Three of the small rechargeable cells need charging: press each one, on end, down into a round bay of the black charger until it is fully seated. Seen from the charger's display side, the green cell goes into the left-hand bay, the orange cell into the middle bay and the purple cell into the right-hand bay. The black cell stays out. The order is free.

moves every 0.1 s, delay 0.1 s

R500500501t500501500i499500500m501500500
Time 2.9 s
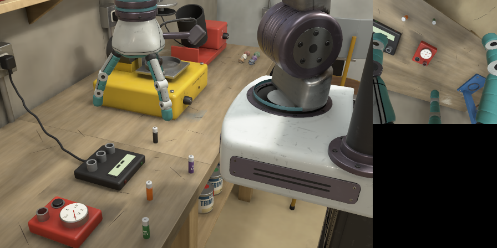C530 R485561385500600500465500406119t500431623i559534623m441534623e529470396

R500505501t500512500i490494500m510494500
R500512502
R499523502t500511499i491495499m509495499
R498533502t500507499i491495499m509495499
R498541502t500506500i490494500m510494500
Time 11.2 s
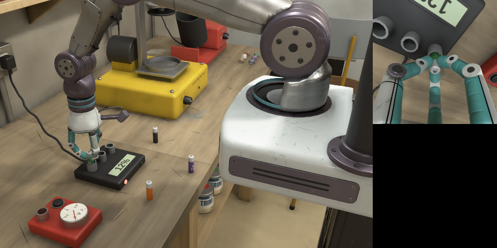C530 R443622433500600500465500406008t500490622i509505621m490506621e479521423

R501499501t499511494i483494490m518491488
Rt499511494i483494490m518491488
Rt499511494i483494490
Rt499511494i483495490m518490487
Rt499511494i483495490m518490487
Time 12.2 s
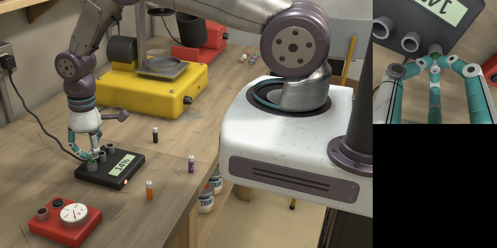C530 R443622433500600500465500406009t500490622i509505622m490506622e479521423

R502495500t500493500i506503500m494503500
R501487501t500484501i515508501m486508501
R504479500t500486501i512507501m489507501
R513474495i509505501
R523475489
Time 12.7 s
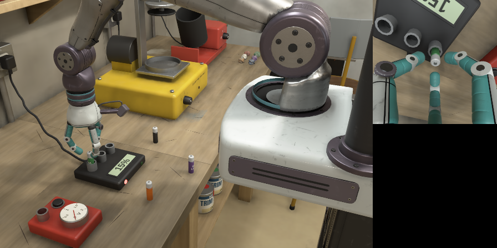C530 R444617432500600500465500406035t500475623i521512623m479512623e480517422

R534483482
R543491477
R547496475
R547500476
R545505477
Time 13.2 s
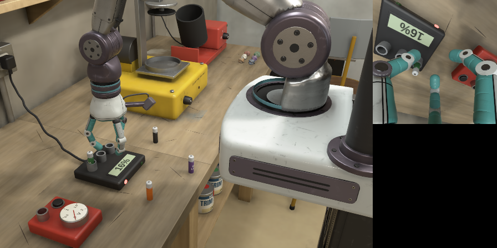C530 R462610423499600500465500406042t500472623i524514623m476514623e487501418

R541511479
R531517484
R520521490
R510520496
R505516499
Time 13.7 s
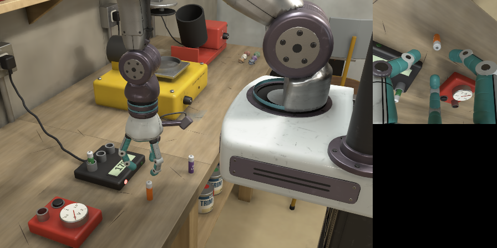C530 R480616414500600500465500406042t500472623i524514623m476514623e485503414

hold
hold
hold
R500504501t500508500i493496500m506496500
R499509501t500511500i490494500m510494500
